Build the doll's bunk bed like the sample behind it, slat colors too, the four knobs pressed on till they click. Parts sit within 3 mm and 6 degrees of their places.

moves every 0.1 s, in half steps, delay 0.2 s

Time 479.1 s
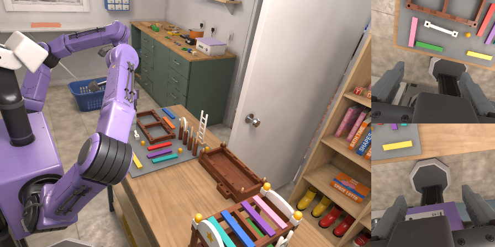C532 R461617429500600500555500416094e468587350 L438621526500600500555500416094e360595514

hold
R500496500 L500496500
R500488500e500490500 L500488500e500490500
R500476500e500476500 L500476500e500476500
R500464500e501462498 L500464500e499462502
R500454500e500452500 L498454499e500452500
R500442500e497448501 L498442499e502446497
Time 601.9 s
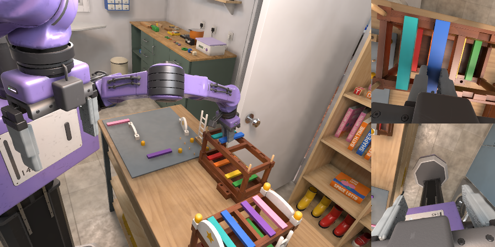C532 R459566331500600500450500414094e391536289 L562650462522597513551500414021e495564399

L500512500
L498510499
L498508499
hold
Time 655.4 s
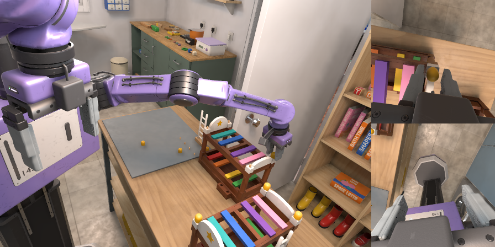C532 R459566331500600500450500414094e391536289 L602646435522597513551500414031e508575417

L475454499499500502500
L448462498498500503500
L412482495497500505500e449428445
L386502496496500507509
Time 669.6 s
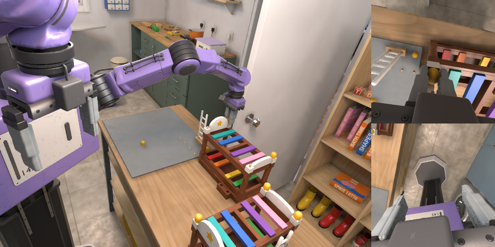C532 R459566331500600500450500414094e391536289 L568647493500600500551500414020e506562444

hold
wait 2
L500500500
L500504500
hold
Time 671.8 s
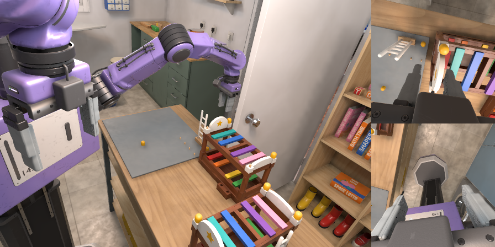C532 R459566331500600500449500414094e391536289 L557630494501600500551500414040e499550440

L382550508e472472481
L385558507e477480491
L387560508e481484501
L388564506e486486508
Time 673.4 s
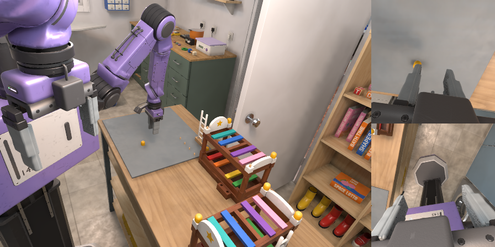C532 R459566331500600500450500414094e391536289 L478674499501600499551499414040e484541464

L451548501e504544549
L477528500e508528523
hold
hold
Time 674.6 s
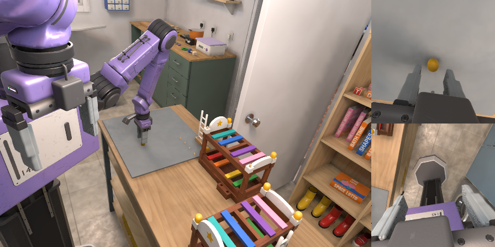C532 R459566331500600500450500414094e391536289 L467689501500600499551499414040e486555480

L502524501e517528503
L500510500
hold
L500498500502500501471
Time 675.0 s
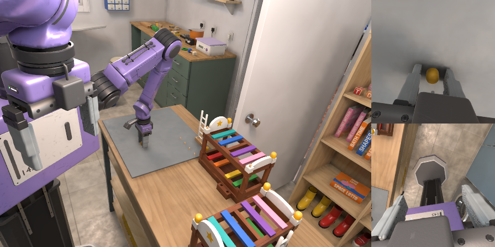C532 R459566331500600500449500414094e391536289 L467696501500600499551499414040e491562482

hold
L500500500
hold
hold
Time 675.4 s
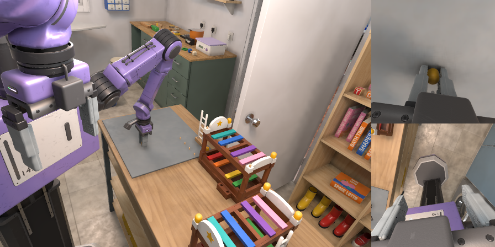C532 R459566331500600500450500414094e391536289 L467696501500600500551500414020e491563482

hold
L500492500
L501482498
L517466487
L538456471
L566446450
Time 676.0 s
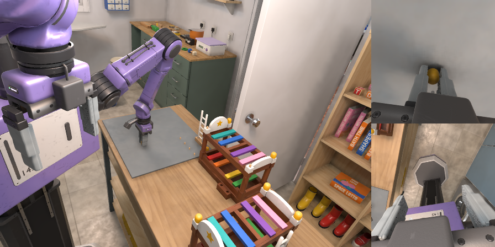C532 R459566331500600500450500414094e391536289 L467694501500600500551500414020e491562481

L584442435
L596440426
L599442426499500497500
L601444425
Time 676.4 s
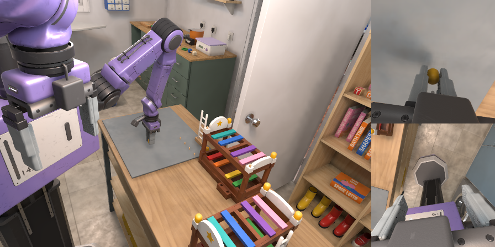C532 R459566331500600500449500414094e391536289 L479685492500600501551501414020e491551470

L601446425
L601448422e509488346
L601448422
L602450420
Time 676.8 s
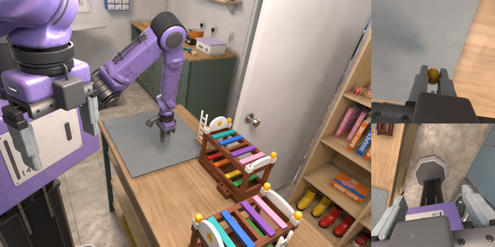C532 R459566331500600500450500414094e391536289 L497674479501600501551500414020e493543448

L603450421497500501500
L602450423e477508404
L601450425e479512416
L602450423
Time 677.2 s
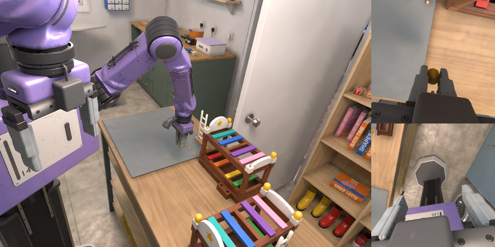C532 R459566330500600500449500414094e391536289 L515666465500600500551500414020e491543423

L603450421
L605450422
L604452424e497518466
L602454423e504522472
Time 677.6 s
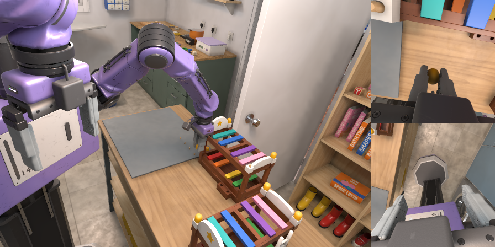C532 R459566331500600500449500414094e391536289 L533657451500600500551500414020e487545410

L602454423e509524480
L603454421e517524491
L605456422e524530498
L605460422
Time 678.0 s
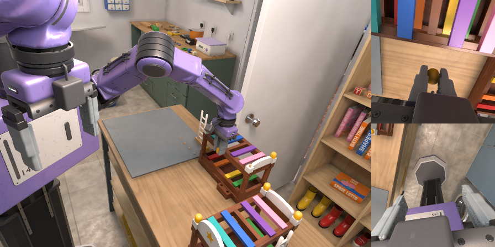C532 R459566331500600500450500414094e391536289 L551648437500600500551500414020e488549405

L600464427
L584478440
L560492456
L532502477
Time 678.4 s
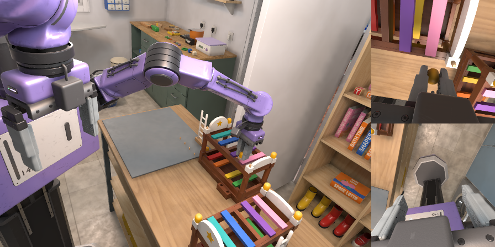C532 R459566331500600500450500414094e391536289 L570641423500600500551500414020e493554405

L512500491
hold
hold
hold
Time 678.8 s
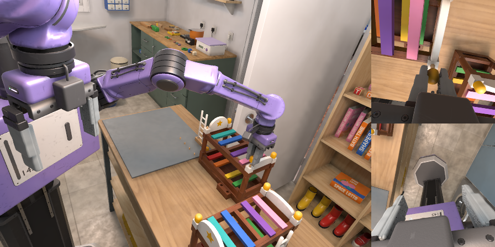C532 R459566331500600500450500414094e391536289 L576641419500600500551500414020e497559407

L502512501
L502522501
L501526503
L500520500
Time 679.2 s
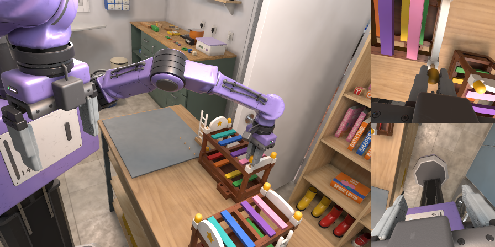C532 R459566331500600500450500414094e391536289 L576642419500600500551500414020e497559407

L500516500
L500516500
L500514500
L500510500500500500510
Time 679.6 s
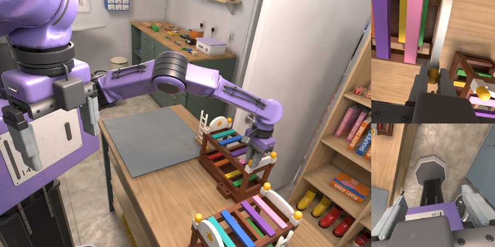C532 R459566331500600500450500414094e391536289 L576645419500600500551500414020e498560407

hold
hold
hold
L499496502
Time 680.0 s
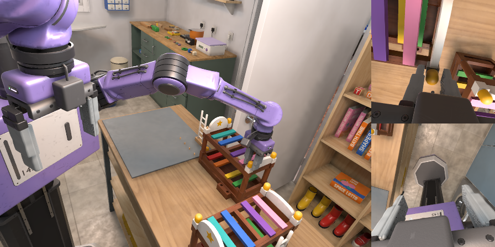C532 R459566331500600500450500414094e391536289 L576647419500600500551500414030e498561407

L499480502e494496494
L500464500
L498462499
L498472499
L500486500
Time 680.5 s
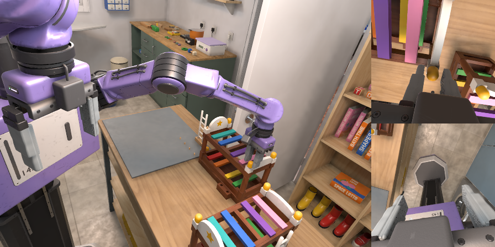C532 R459566331500600500450500414094e391536289 L576643419500600500551499414030e498561406

hold
hold
L500500500500500500470
hold
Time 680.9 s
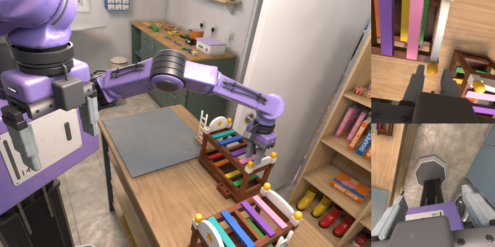C532 R459566331500600500450500414094e391536289 L576641419500600500551500414030e497559407

hold
L497500501
hold
L500506500
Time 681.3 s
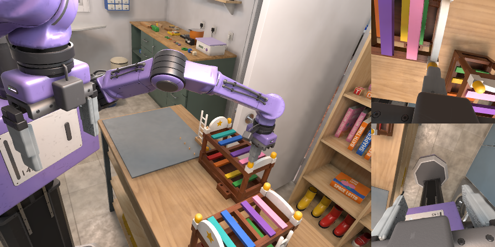C532 R459566331500600500450500414094e391536289 L576641419500600500551499414000e497559407

L500512500
L500518500
L500518500
L500520500
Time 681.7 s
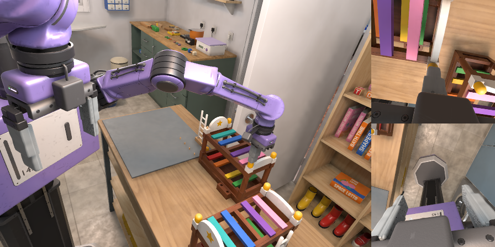C532 R459566331500600500450500414094e391536289 L576642419500600500551500414000e497559406

L500524500
L502528501
L502526501
L502518501
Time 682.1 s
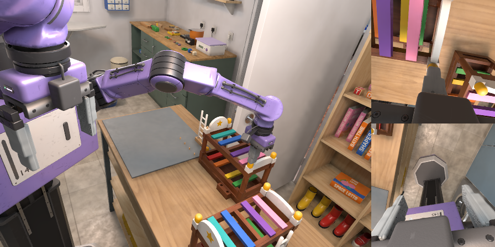C532 R458566331500600500449500414094e391536289 L575642419501600500551499414000e497560406

L502508501
L502498501
L502490501501500503532
L500488500
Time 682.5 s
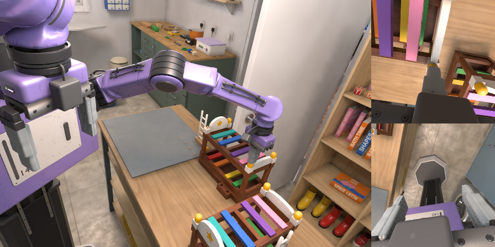C532 R458566331500600500450500414094e391536289 L575642419501600500551499414000e497560407

hold
hold
L500502500
L502516501
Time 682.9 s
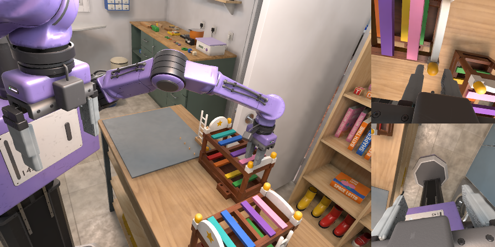C532 R459566331500600500450500414094e391536289 L576641419500600500551500414032e497559407

L502530501
L500536500
L498530499
L498518499
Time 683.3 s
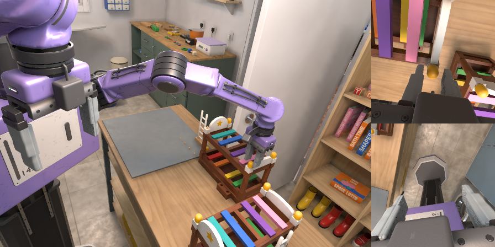C532 R459566331500600500450500414094e391536289 L576644419500600500551500414032e498560407

hold
L500502500
L500500500501500498479
hold
hold
